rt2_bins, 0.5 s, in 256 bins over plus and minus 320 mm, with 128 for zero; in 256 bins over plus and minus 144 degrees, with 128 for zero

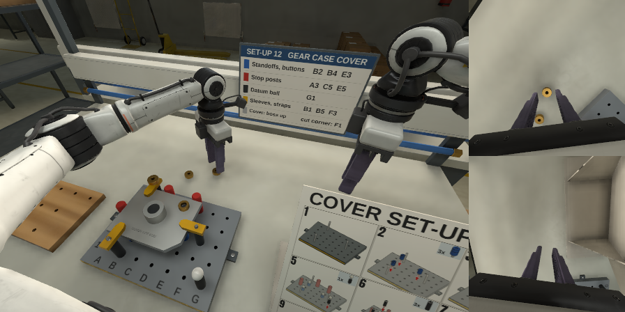R 502 -89 169, 0 0 -100, -99 16 0, 27. L 559 256 46, -1 0 -100, -59 -81 1, 46. Base. Camera 148 31 500, 69 27 -67, 37 -93 0

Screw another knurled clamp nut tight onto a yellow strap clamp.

0 128 128 128 128 128 128 201 128 128 125 128 128 128 164 128 128 128
